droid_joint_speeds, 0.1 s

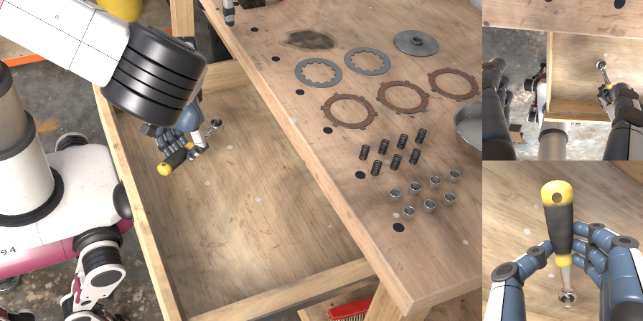R joints 67 43 67 106 -121 -60 -47, 388 -203 60, 0 0 -100, -53 85 0, 19, tips 0 -19 144, 23 20 146, 0 18 147, -23 17 147. L joints 109 -1 48 79 122 56 -28, 531 -12 274, 0 0 -100, 0 -100 0, 126, tips 0 76 145, 23 -74 147, 0 -74 147, -23 -74 147. Torso joints 316. Camera 199 -941 844, 27 63 -73, 93 -37 3

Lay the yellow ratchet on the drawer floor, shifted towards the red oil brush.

[-0.05, -0.21, -0.04, 0.00, -0.13, -0.08, -0.30, 0.97, 0.000, -0.006, 0.010, 0.000, 0.000, 0.000, 0.000, 0.000, 0.000, 0.000, 0.000, 0.000, -0.01, 0.00, -0.01, 0.00, -0.01, -0.01, 0.01, 0.00, 0.000, 0.000, 0.000, 0.000, 0.000, 0.000, 0.000, 0.000, 0.000, 0.000, 0.000, 0.000, 0.007]
